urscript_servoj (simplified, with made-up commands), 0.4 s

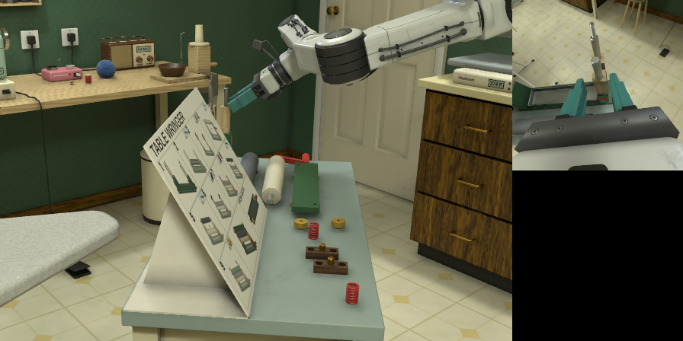R joints -50 72 90 101 -19 -84 97, 954 75 162, 71 40 -59, 51 -86 3, 41. Torso joints 450. Base. Camera 76 1376 517, 50 -80 -32, -84 -53 2
servoj([-0.8653, 1.2583, 1.5659, 1.7572, -0.3319, -1.4669, 1.6906])
rq_move(145)
set_torso([0.450])
set_base([0.000, 0.000, 0.0000])

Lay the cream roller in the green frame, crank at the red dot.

servoj([-0.8628, 1.2303, 1.4628, 1.7919, -0.4237, -1.6574, 1.5754])
rq_move(104)
set_base([0.000, 0.000, -0.0003])
